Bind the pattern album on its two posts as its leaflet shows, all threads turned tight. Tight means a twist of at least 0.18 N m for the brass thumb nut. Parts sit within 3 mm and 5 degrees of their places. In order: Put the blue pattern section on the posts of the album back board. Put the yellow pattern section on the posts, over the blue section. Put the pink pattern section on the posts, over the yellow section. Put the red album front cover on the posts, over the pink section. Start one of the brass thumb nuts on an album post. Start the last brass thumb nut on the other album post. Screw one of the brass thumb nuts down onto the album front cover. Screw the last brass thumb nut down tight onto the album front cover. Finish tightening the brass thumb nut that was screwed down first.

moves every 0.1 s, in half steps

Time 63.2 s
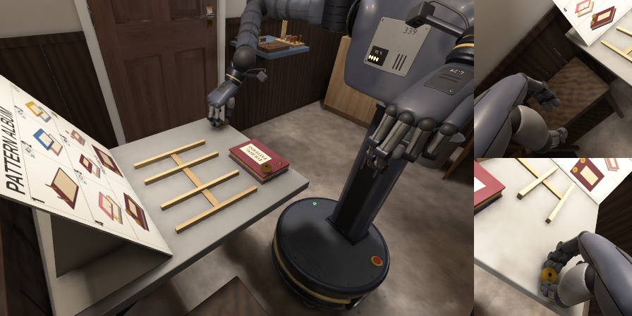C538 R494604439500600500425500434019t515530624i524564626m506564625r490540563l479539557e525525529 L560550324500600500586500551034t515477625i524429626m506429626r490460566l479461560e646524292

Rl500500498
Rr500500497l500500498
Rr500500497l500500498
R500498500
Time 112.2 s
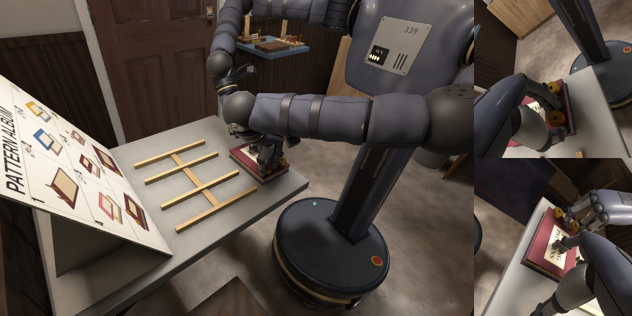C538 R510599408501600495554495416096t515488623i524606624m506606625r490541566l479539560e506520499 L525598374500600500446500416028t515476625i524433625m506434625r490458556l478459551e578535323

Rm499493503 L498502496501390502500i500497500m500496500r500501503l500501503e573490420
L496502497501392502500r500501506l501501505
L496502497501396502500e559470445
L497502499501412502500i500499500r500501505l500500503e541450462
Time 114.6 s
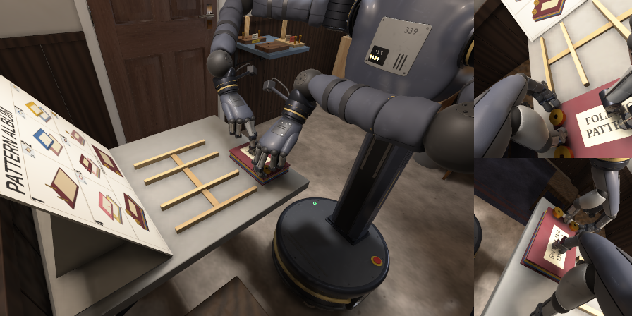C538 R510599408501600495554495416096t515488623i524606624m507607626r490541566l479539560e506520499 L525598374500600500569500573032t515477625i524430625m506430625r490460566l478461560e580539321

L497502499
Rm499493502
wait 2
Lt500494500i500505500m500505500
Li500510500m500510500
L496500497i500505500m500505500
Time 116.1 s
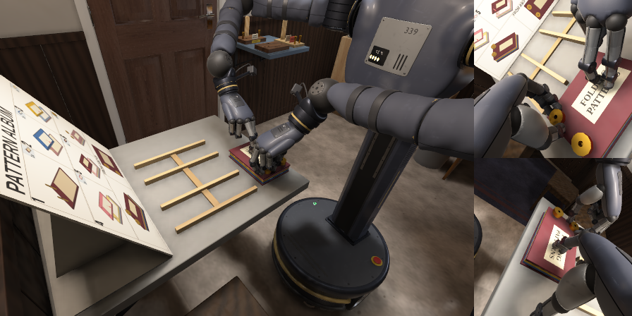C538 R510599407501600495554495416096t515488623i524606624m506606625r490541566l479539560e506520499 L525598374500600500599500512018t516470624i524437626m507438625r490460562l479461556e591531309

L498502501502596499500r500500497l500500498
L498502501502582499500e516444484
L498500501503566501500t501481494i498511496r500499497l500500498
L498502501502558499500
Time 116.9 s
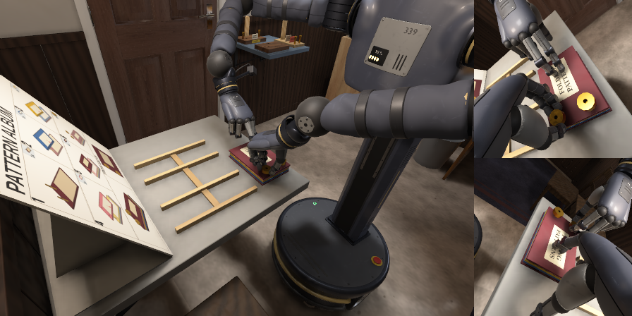C538 R510599408501600495554495416096t515488623i524606624m506607625r490541566l479539560e506520499 L525598374500600499563500422017t516471624i524438625m506439625r490459557l478460552e594520306

L499500498502560499500t501479493i498510497m500508497r500499499l500499499e505592502
L500500500500578500500e486590521
L499502498500590500500
L499502498500596500500
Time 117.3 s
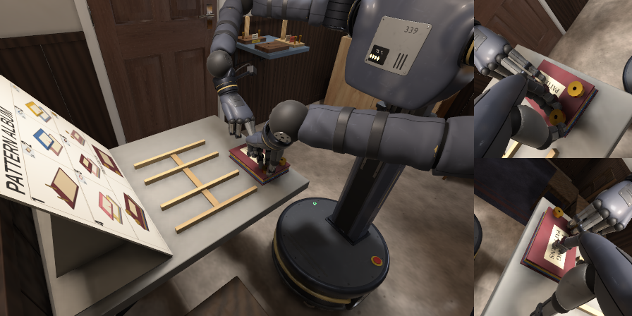C538 R510599408501600495554495416096t515488623i524606624m506607625r490541566l479539560e506520499 L525598374500600500514500401017t517470624i524437626m506438625r490458556l478459551e592536310

L500502500500600500500t499480493m500509496r499499500l500499500
L500502500500602500500e430498568
L499502498499602498500
L499502498497600499500e436480575
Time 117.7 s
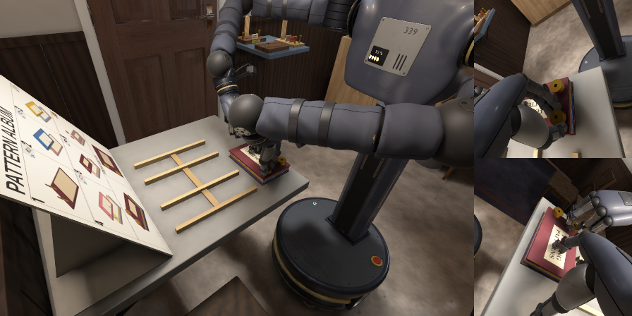C538 R510599408501600495554495416096t515488623i524606624m506607625r490541566l479539560e506520499 L525598374500600501443501418017t519470624i523437626m506439625r490457556l478458551e577538324

L501500497497584499500t496480493m500507497
L500500496497548499500
Lt492479492
Rm499492503 L500502496
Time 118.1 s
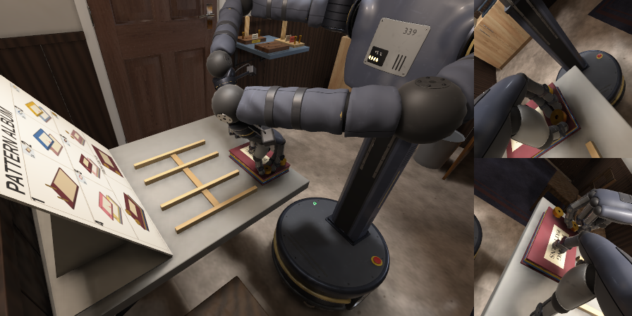C538 R510599408501600495554495416096t515488623i524606624m506607625r490541566l479539560e506520499 L525598374500600501416501446017t519470624i523437626m505440624r490457556l478458551e571536333

hold
L500502496498514501500t494480493
L500502496498544501500e483488527
L498502496498556501500
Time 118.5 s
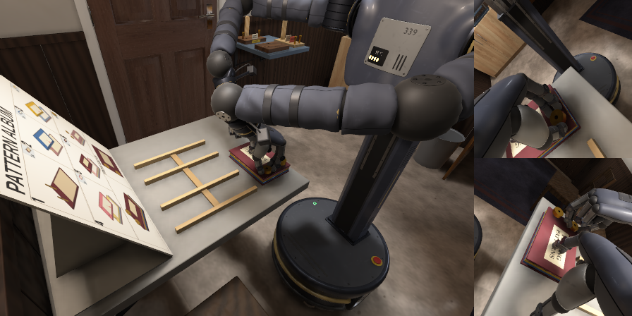C538 R510599408501600495554495416096t515488623i524606624m506607625r490541566l479539560e506520499 L525598374500600501409500459017t518471624i523437626m505440624r490457556l478458551e569535335

L498502496497536499500t493480493m501505497
hold
hold
Lt496483495i499509497m500505498
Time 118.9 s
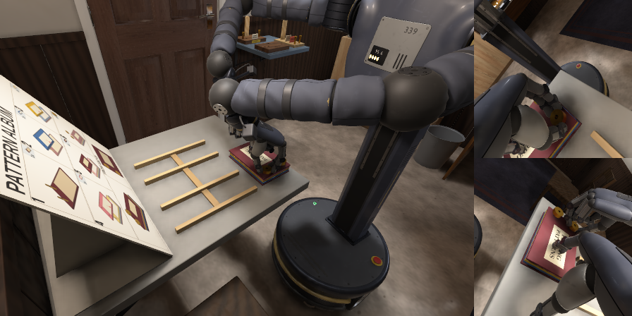C538 R510599408501600495554495416096t515488623i524606624m506607625r490541566l479539560e506520499 L525598374500600500404500473017t518471624i523437626m506440624r490457556l478458551e568534339

Lt497493498i500504499m500502499
Lt500501500i500499500m500499500
Lt500502500i500498500m500498500
Rm499492502 L498496496t499503500i500497500m500497500
L498492496t499503500i500496500m500496500
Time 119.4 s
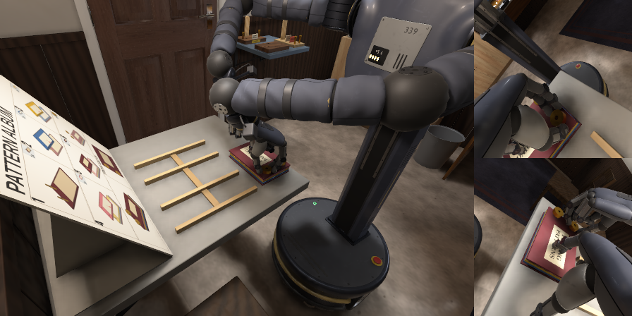C538 R510599408501600495554495416096t515488623i524606624m506607625r490541566l479539560e506520499 L525598374500600500404500474021t519473624i524435626m506438624r490457556l478458551e568534338

L496488497t498508500i500491500m500490500r500502503l501502502
L496488497500494500500t498506500i500493500r501503504l500501503
Rm499492503 L497488499500476500500t498504500m500493501r500502506l501502505
L497490499500456500500r500500504e517494468
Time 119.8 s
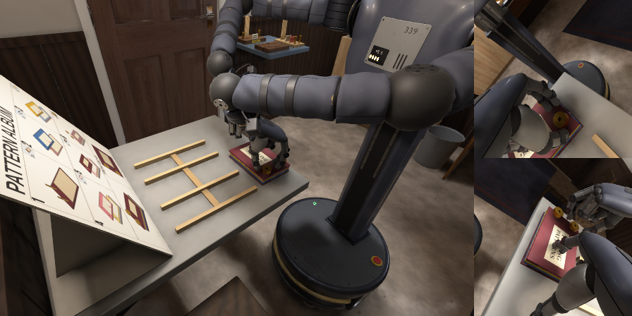C538 R510599408501600495554495416096t515488623i524606624m506607625r490541566l479539560e506520499 L525595374500600499406500466038t516480624i524427626m506427625r490460560l478460554e569533336

L499490498502440499500t499500500r500500503e523500458
L500490500502432499500r500500502l500500502e535502447
L504494503500424500500r500500502e544502438
L505496504500418500500r500500502l500500502
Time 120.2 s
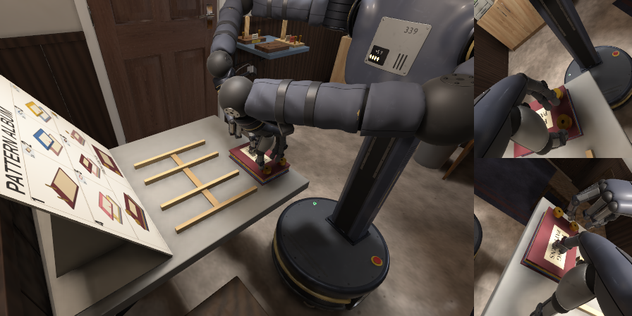C538 R510599408501600495554495416096t515488623i524606624m506606625r490541566l479539560e506520499 L526592374500600499434499425038t516480624i524427626m506427625r490460564l478460557e575533325

Rm499492504 L506498506501412502500r500500502
L507500505501406502500e568494429
L509502504500402500500r500500501l501500501e568484436
L507502505502402499500e564478445
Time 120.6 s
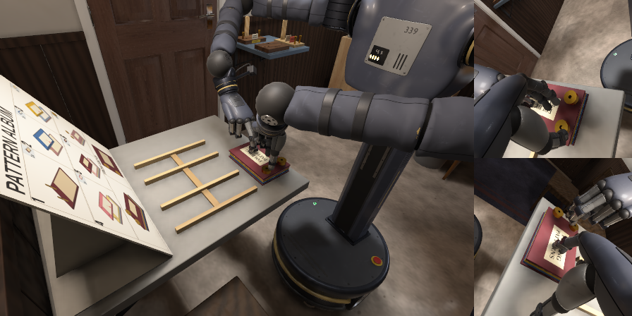C538 R510599408501600495554495416096t515488623i524606624m506606626r490541566l479539560e506520499 L528592376500600499488499401038t516480624i524427626m506427625r490460566l478461559e589531311

L506502506503412501500e550454457
Re495500487 L505502504501426502500e524420478
L502500504500432500500e501394502
Rm499493502e493490479 L502500504500440500500
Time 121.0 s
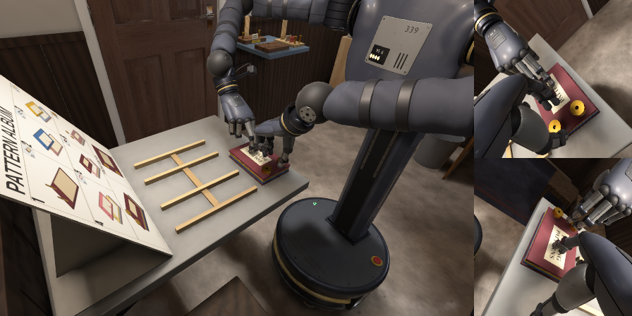C538 R510599408501600495554495416096t515488623i524606624m506606626r490541566l479539560e506521499 L530592377500600499549499413038t516480624i524427626m506427625r490460566l479461559e595515306

L504502503502448499500
L502502504502454499500e498474505
Rm500492502 L502502504502454499500
L502502504500446500500
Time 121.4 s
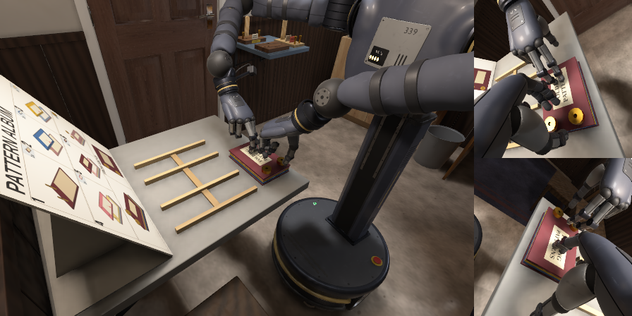C538 R510599408501600495554495416096t515488623i524606624m506606625r490541566l479539560e506520499 L531592378501600500581499441038t516480624i524427626m506427625r490460566l479461559e595508307

L502502504500434500500
L502502504501424502500
L503500505501416502500e469546519
Rm500493503 L504500507500410500500
